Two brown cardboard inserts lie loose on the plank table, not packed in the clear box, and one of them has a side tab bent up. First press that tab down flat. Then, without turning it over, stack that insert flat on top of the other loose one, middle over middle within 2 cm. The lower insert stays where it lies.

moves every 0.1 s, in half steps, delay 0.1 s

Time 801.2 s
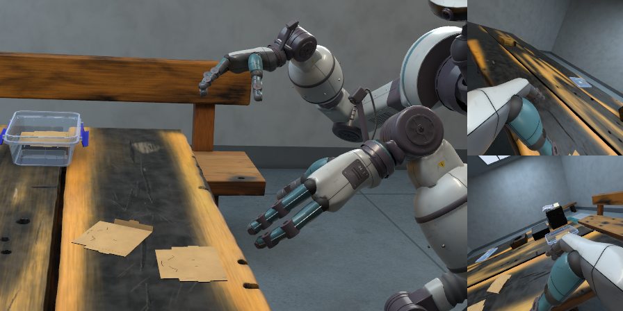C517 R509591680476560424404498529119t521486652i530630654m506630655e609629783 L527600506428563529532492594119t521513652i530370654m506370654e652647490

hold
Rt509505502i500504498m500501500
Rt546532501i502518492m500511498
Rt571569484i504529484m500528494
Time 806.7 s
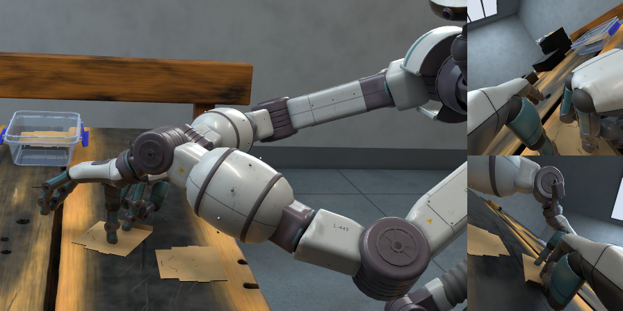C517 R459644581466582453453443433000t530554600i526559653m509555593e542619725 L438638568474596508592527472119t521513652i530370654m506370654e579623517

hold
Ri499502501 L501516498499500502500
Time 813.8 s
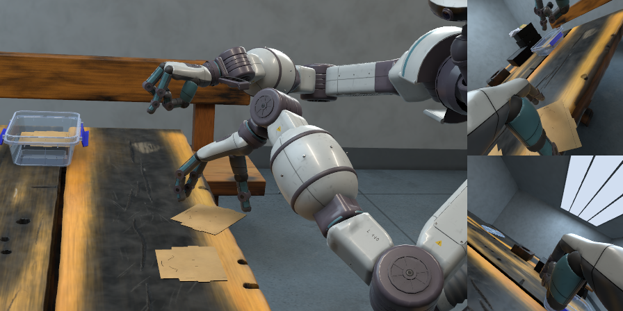C517 R462602665442576472431435467000t529554600i526559653m509555593e579600780 L504636608497600498596502471119t522514652i530370654m506370654e588635517

L498508499500508500500
L500514500501518502500e514498481
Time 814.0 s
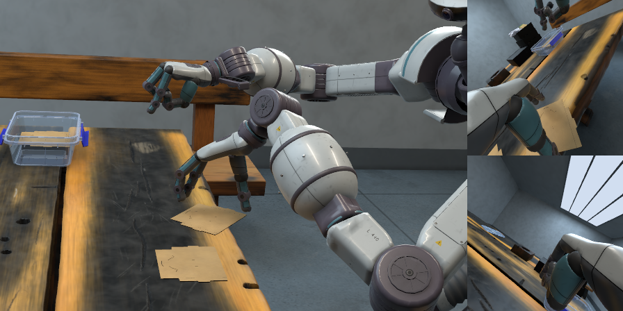C517 R462602665442576472431436467000t529554600i526559653m509555593e578600780 L503636608497600498595502470119t522514652i530370654m506370654e588635517

L501518498503526505500
L499520498503526505500
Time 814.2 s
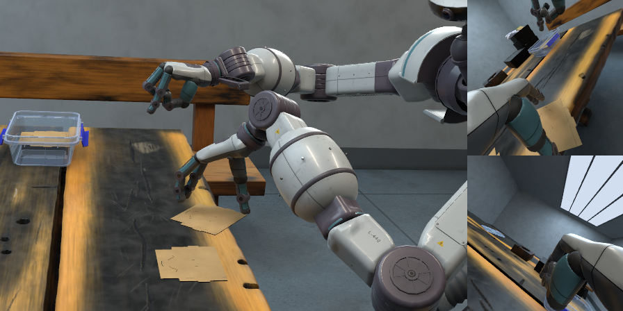C517 R461602665442576472431436467000t529554600i526559653m509555593e578600780 L503638608496600498594503465119t522514652i530370654m506370654e589635515

L499524498501518502500
L500524500502510501500
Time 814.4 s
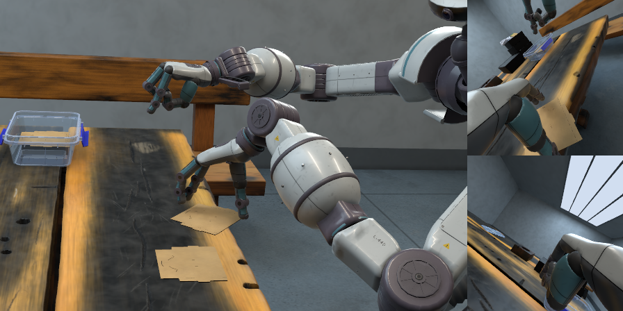C517 R462602665442576472431435467000t529554600i526559653m509555593e579600780 L503640607494600499589505456119t522514652i530370654m506370654e591635513

L502520501
L500514500
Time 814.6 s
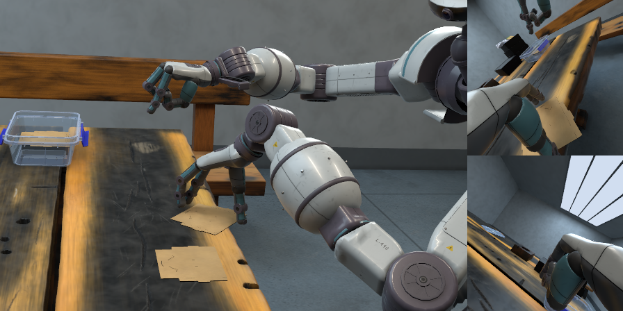C517 R462602665442576472431436467000t529554600i526559653m509555593e578600780 L503642607494600500588505452119t522514652i530370654m506370654e593636512

hold
L500504500
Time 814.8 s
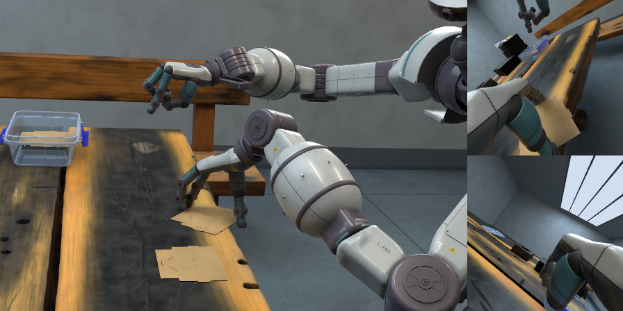C517 R462602665442576472431436467000t529554600i526559653m509555593e578600780 L503644607494600501587506452119t522514652i530370654m506370654e594637512

hold
hold
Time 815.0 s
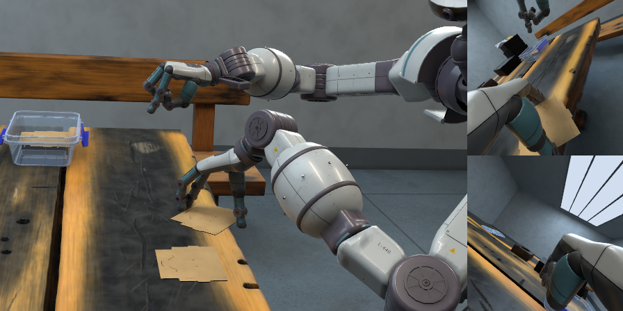C517 R462602665442576472431435467000t529554600i526559653m509555593e578600780 L503644607493600501587506452119t522514652i530370654m506370654e594637512

L500506500
L500508500
hold
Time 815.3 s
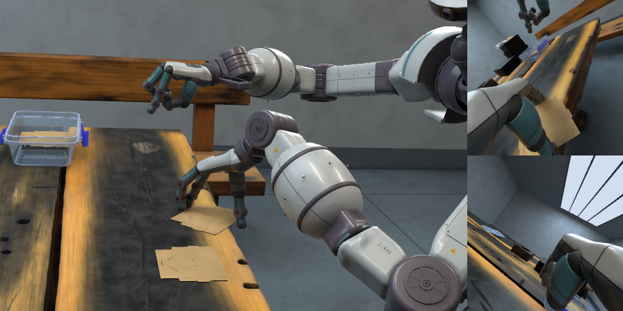C517 R462602665442576472431435467000t529554600i526559653m509555593e578600780 L503644607493600501587507452119t522514652i530370654m506370654e594637512

hold
Lt500492501i500503501m500504500
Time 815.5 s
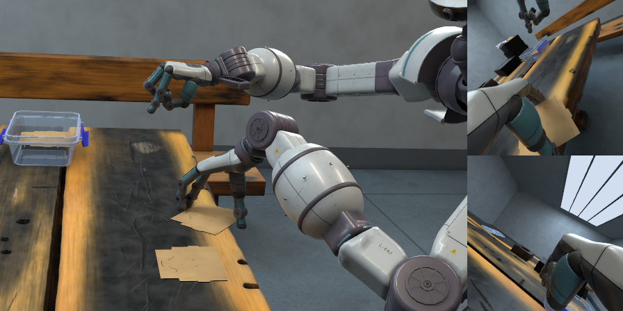C517 R462602665442576472431435467000t529554600i526559653m509555593e579600780 L503644607493600501587507452119t522513652i530370654m506370654e594638512

Lt500489501i500507501m500508500
Lt500488501i500509501m500511501
R500500500 L500506500t500499500i500501500m500514501
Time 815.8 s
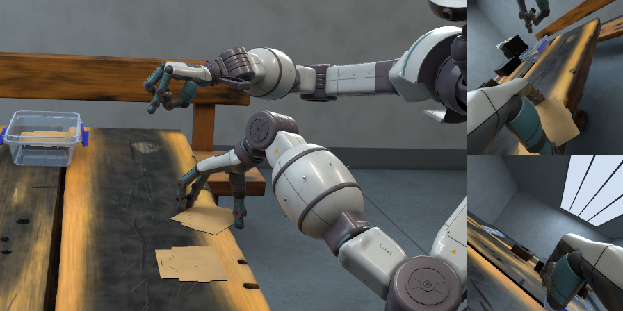C517 R462602665442576472431435467000t529554600i526559653m509555593e579600780 L503644607493600501587507452114t522507653i530373654m506371654e594638512

Li500497500m500514501
Lt500496500i500502500m500501500
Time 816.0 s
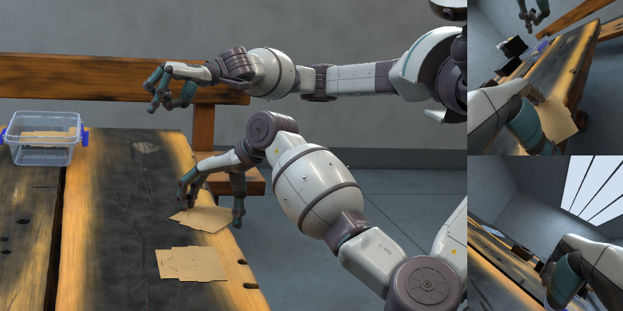C517 R462602665442576472431435467000t529554600i526559653m509555593e579600780 L503644608492600501587507452109t522505653i530376655m506376654e594638512

Lt500490501i500507501m500501501
Lt499489502
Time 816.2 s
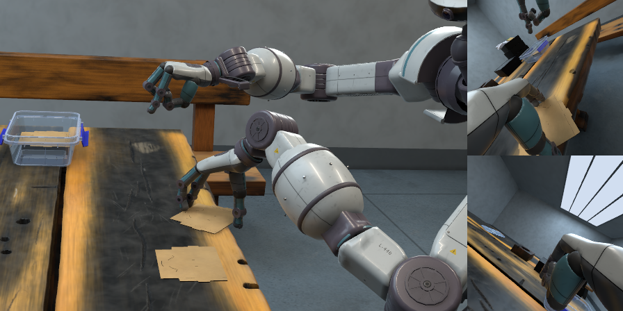C517 R462602665442576472431435467000t529554600i526559653m509555593e579600780 L503644608492600501587507452110t522506653i530374655m506378654e594638512

hold
Lt499493501
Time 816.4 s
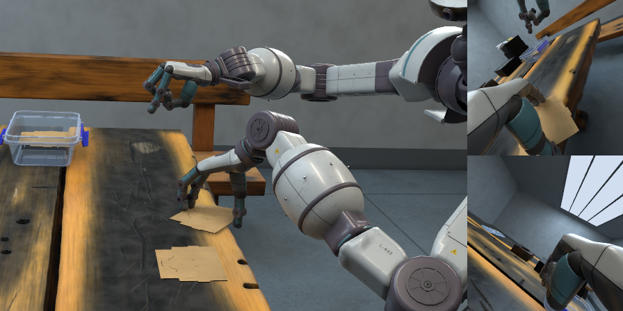C517 R462601665442576472431435467000t529554600i526559653m509555593e579600780 L503644607492600501587507452105t522503653i530378655m506375654e594638512

Li500502500
hold
hold
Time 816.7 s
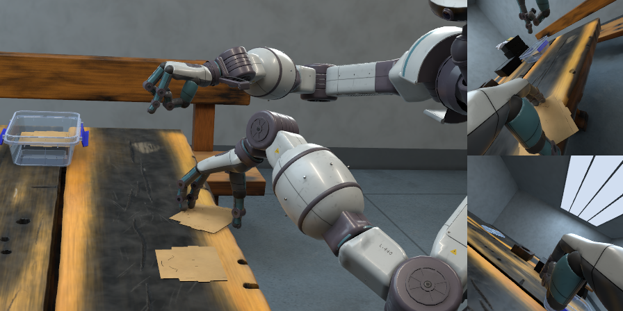C517 R462602665442576472431435467000t529554600i526559653m509555593e579600780 L503644607492600501587507452105t522502653i530379655m505375654e595638512

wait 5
L500506500
L500500500
L498492499
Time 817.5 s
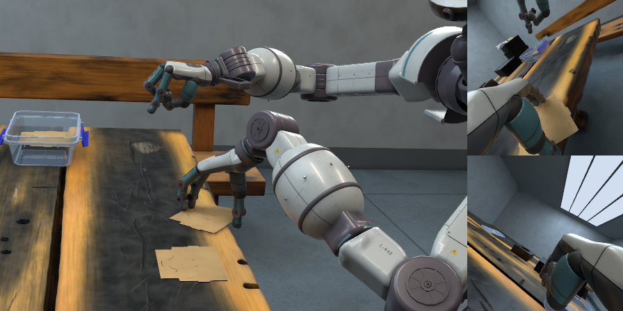C517 R462602665442576472431435467000t529554600i526559653m509555593e579600780 L503644607493600501587507452105t521502653i530379655m505375655e595638512

L498482499t501494501m500506500
L500472500
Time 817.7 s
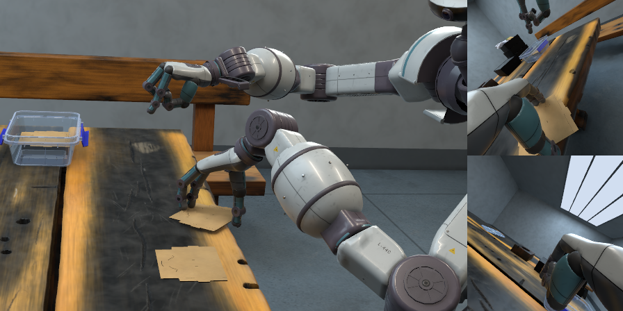C517 R461602665442576472431436467000t529554600i526559653m509555593e579600780 L503642607494600501587506452104t522501653i530380655m505374655e593637512

L500464500i500502501m500505500
L500470500
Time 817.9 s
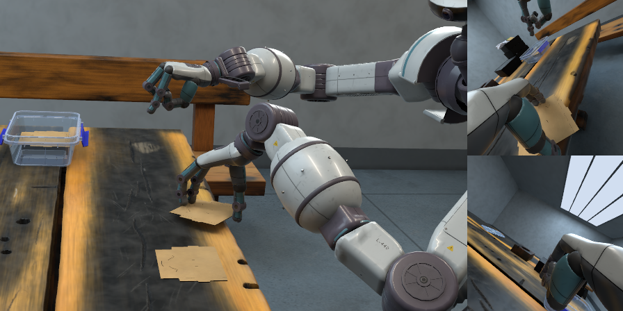C517 R462602665442576472431435467000t529554600i526559653m509555593e579600780 L503638607494600501587506452104t523501654i530380655m505374654e592635512

hold
hold
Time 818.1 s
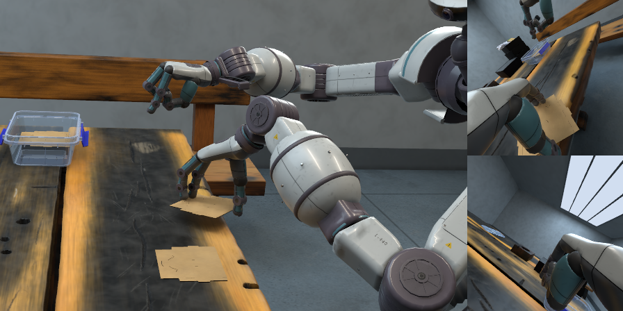C517 R462602665442576472431435467000t529554600i526559653m509555593e579600780 L503637607494600501587506452103t523501654i530381656m505374654e591634512

Lt499495500m501506500
hold
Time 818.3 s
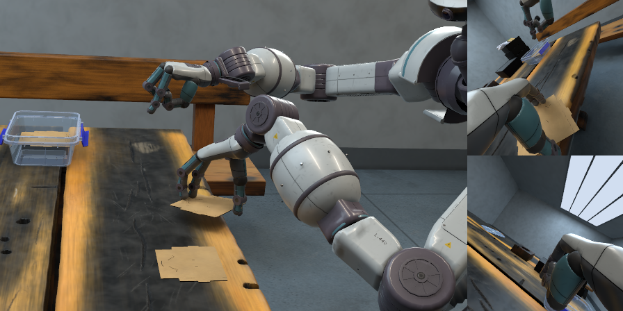C517 R462602665442576472431436467000t529554600i526559653m509555593e579600780 L503637607494600501587506452103t523501654i530381656m505374654e591634512

L500500494500498500500
L497498482500492500500
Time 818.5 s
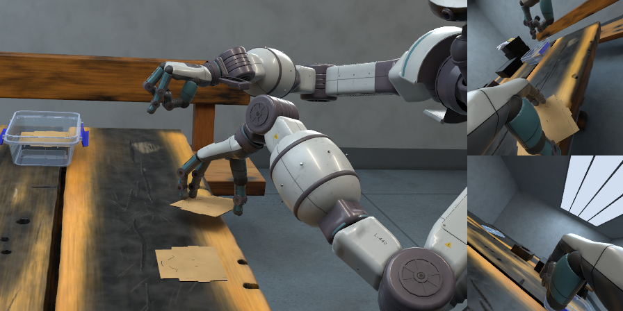C517 R462602665442576472431436467000t529554600i526559653m509555593e579600780 L503637607494600501587506452103t522502653i530381656m506374654e591634512

L495498463500486500500
L493500441502478499500
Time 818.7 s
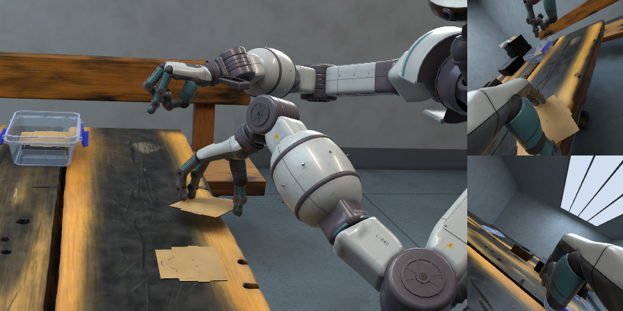C517 R462602665442576471431435467000t529554600i526559653m509555593e579600780 L503636603494600500590506457103t522502653i530381656m506374654e592634511

L492500424503472497500
L491498418503470497500
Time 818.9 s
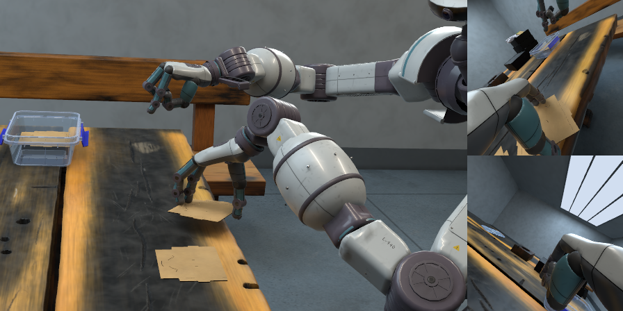C517 R462602665442576472431435467000t529554600i526559653m509555593e579600780 L502636595495600501594505466103t522502653i530381656m506374654e595634507

L491498418501468498500e529490467
L489498417501468498500e526488468
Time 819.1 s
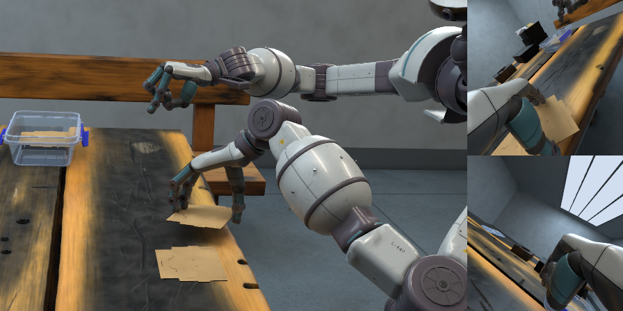C517 R462602665442576471431435467000t529554600i526559653m509555593e579600780 L501636589496600502597505475103t522502653i530381656m506374654e597634506

L490496416501468498500e525490472
L490498416502468499500e525492474
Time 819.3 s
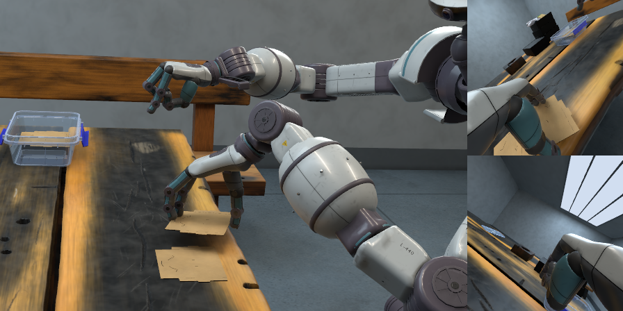C517 R462602665442576471431435467000t529554600i526559653m509555593e579600780 L499635577496600502599504490103t522502653i530381656m506374654e601632501

L490500416501468498500
L491500418501470496500
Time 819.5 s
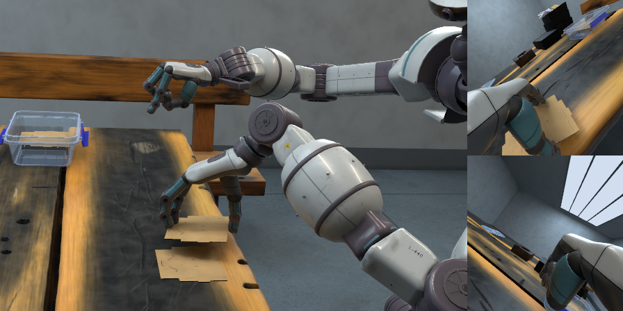C517 R462602665442576472431436467000t529554600i526559653m509555593e579601780 L498635568497600503600503502103t522502653i530381656m506374654e604632498

L491502426501474498500
L492508437500478500500
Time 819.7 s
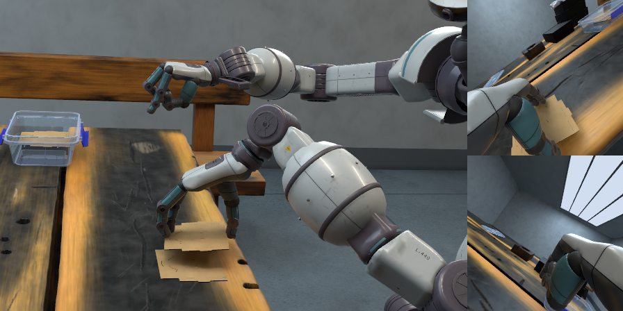C517 R462602665442576472431435467000t529554600i526559653m509555593e579600780 L498635562498600503599502510103t522502653i530381656m506374654e605631497

L494516450500486500500
L496522465
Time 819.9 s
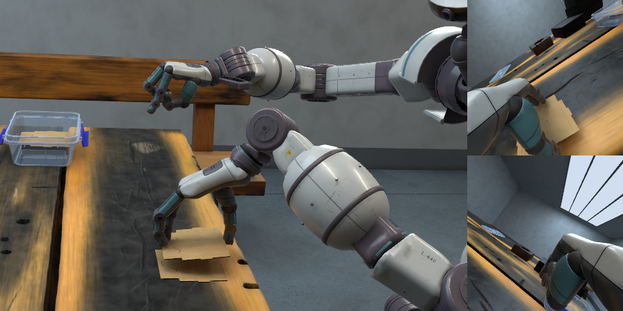C517 R462602665442576472431435467000t529554600i526559653m509555593e579600780 L497636555497600503598502517103t522502653i530381656m506374654e607631495

L498522480
L499520489
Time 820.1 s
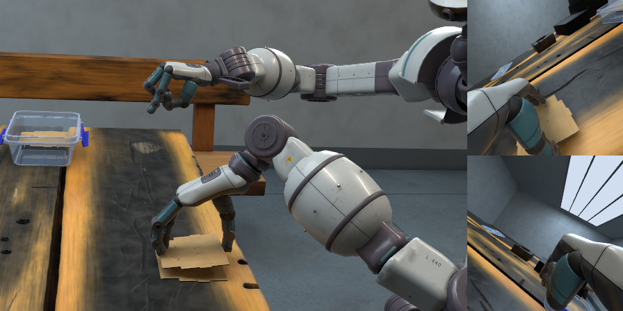C517 R462602665442576472431436467000t529554600i526559653m509555593e579600780 L496640552497600504598502518103t522502653i530381656m506374654e610632494

L499514496
L501510498
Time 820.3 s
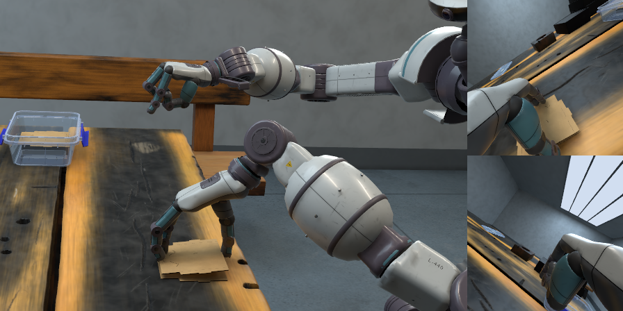C517 R462602665442576472431436467000t529554600i526559653m509555593e579600780 L496641551497600503598502518103t522502653i530381656m506374654e611632494

L500506500
hold
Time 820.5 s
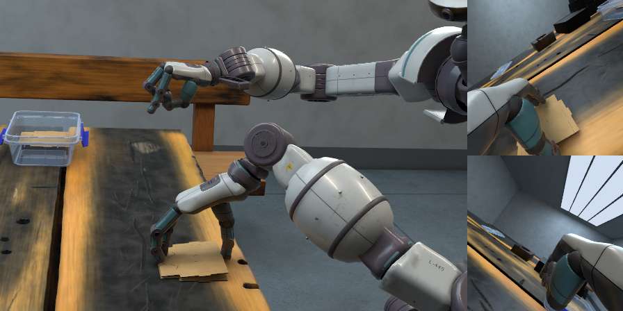C517 R462602665442576472431436467000t529554600i526559653m509555593e579600780 L496642551497600503598502518103t522502653i530381656m506374654e612633494

hold
Lt499496501m500504501
Lt500499500m500501500
Lt500501500m500499500
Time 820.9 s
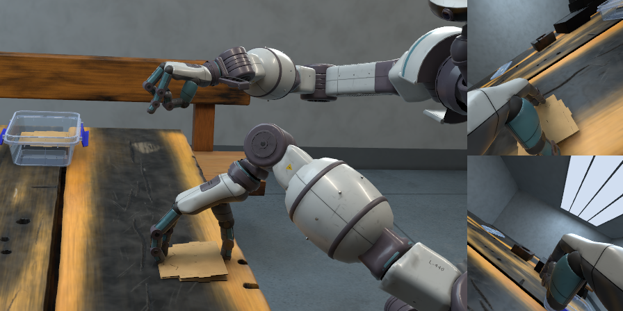C517 R462602665442576472431436467000t529554600i526559653m509555593e579600780 L496642551497600503598502518103t522502653i530381656m506374654e612633494

Li500499500
Lt500501500i500498500m500499500
Lt500501500i500498500m500498500
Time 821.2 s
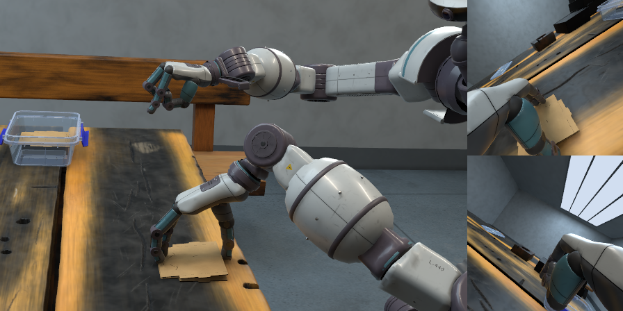C517 R462602665442576472431436467000t529554600i526559653m509555593e579600780 L496642551497600503598502518105t522503653i530381656m506374654e612633494

Lt500504500i500496500m500496500
Lt500508500i500494499
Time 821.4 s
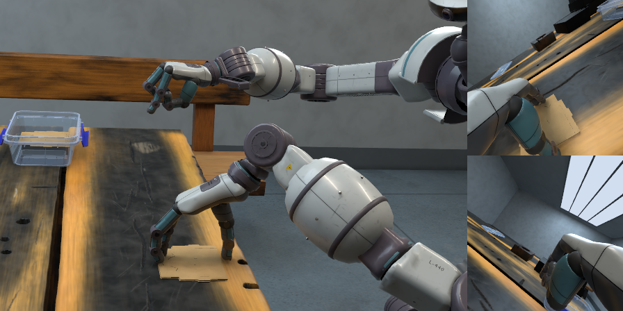C517 R462602665442576472431436467000t529554600i526559653m509555593e579600780 L496642551497600503598502518108t522504653i530379656m506372654e612633494

Lt500509499i500494498
Li500496499
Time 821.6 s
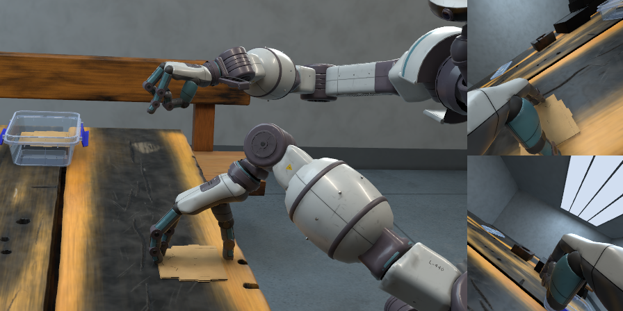C517 R462602665442576472431436467000t529554600i526559653m509555593e579600780 L496642551497600503598502518114t522508653i530375655m506370654e612633494

Li500497499
hold
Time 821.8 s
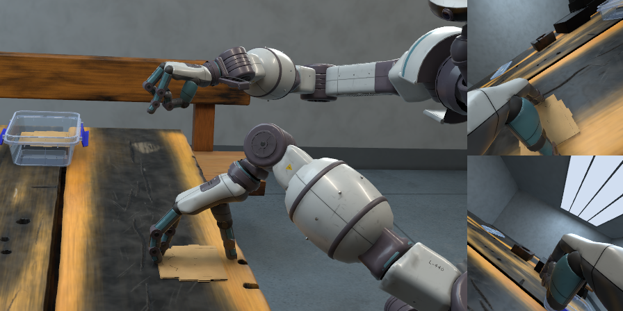C517 R462602665442576472431436467000t529554600i526559653m509555593e579600780 L496642551497600503598502518119t522513652i530375655m506370654e612633494

Li500497499
L500494500
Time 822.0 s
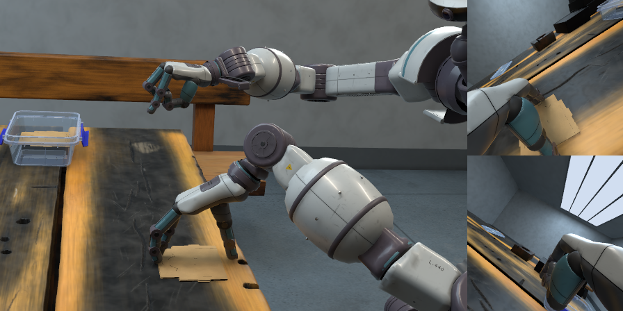C517 R462602665442576472431436467000t529554600i526559653m509555593e579600780 L496642551497600503598502518119t522514652i530373654m506370654e612633494

L500486500
L504472499
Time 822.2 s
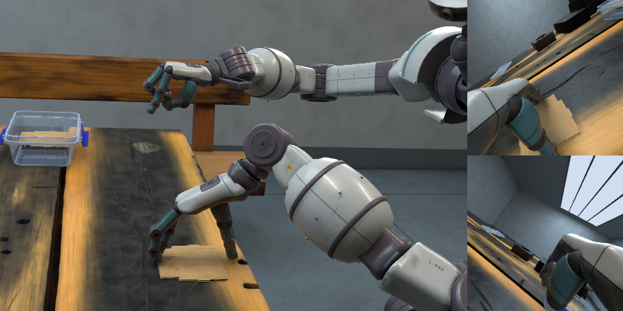C517 R462602665442576472431436467000t529554600i526559653m509555593e579600780 L496642551497600503598502518119t522514652i530372654m506370654e611633494

L510458501499500504500e497482491
L522440504499500510500e505480483
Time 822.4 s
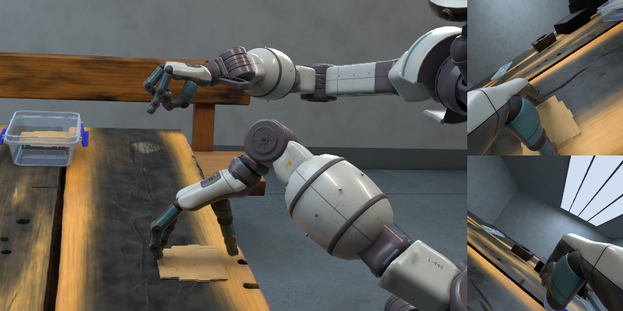C517 R462602665442576472431436467000t529554600i526559653m509555593e579600780 L497639551497600503598502518119t522514652i530371654m506370654e611632494

L536430507497500516500e515482479
L546424508496500520500e523484478
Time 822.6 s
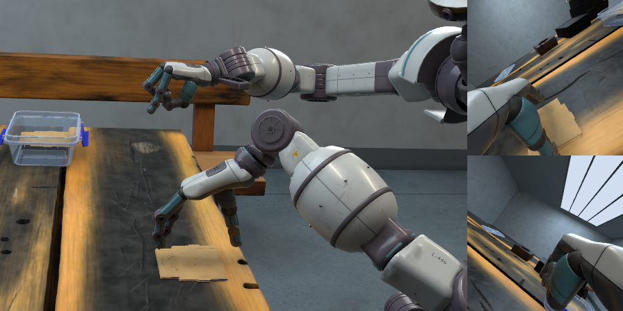C517 R462602665442576472431436467000t529554600i526559653m509555593e579601780 L499631552492600503598508518119t522514652i530371654m506370654e612629491

L550420509496500522500e526482476
L550422509496500522500e523482478
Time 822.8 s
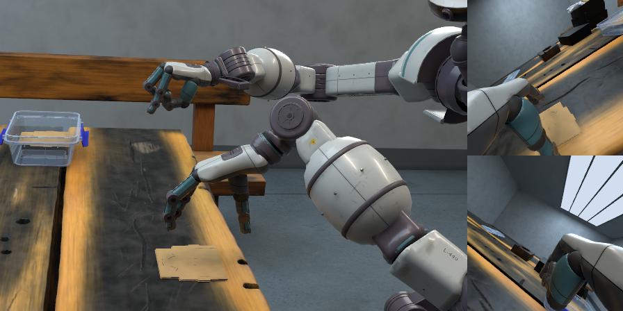C517 R462602665442576471431435467000t529554600i526559653m509555593e579600780 L504622552484599501597516518119t522514652i530371654m506370654e615627488

L546428508496500520500e518484480
L536446507498500514500e513488485
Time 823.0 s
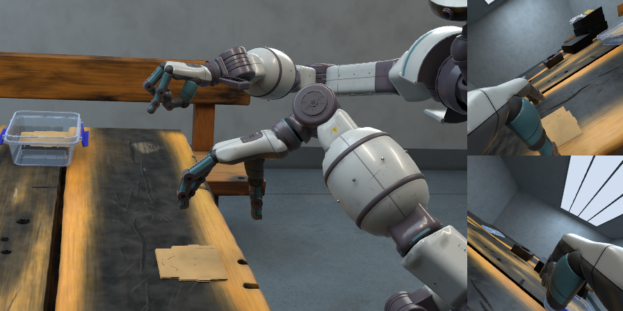C517 R462602665442576471431435467000t529554600i526559653m509555593e579600780 L508616553477597499596522518119t522514652i530371654m506370654e617626487

L522466504500500508500e507490492
L510484503501500504500
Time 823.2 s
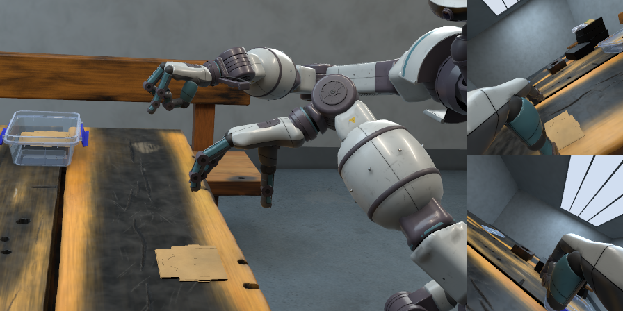C517 R462602665442576471431435467000t529554600i526559653m509555593e579600780 L512609554471596498594529517119t522514652i530371654m506370654e618624485

L502494501
hold
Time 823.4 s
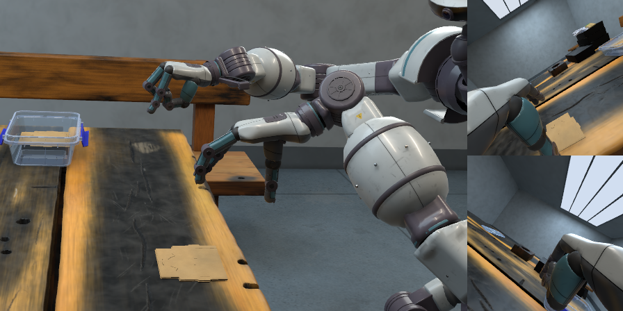C517 R462602665442576471431435467000t529554600i526559653m509555593e579600780 L513607554469595499594531518119t522514652i530371654m506370654e619624484

hold
hold
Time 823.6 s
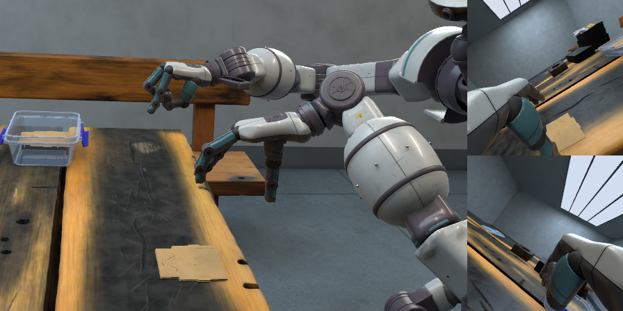C517 R462602665442576472431436467000t529554600i526559653m509555593e579600780 L513607554469595499594530517119t522514652i530371654m506370654e619624484

hold
hold
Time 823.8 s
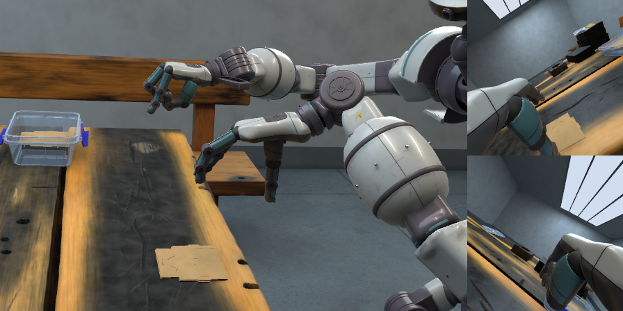C517 R462602665442576472431436467000t529554600i526559653m509555593e579600780 L513607554469595499594530517119t522514652i530371654m506370654e619624484

hold
hold
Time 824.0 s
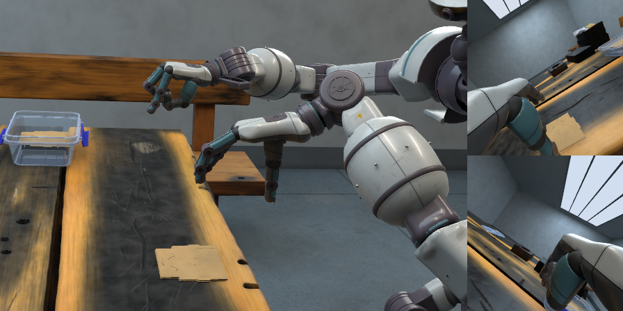C517 R462602665442576472431436467000t529554600i526559653m509555593e579600780 L513607554469595499594530517119t522514652i530371654m506370654e619624484

hold
hold
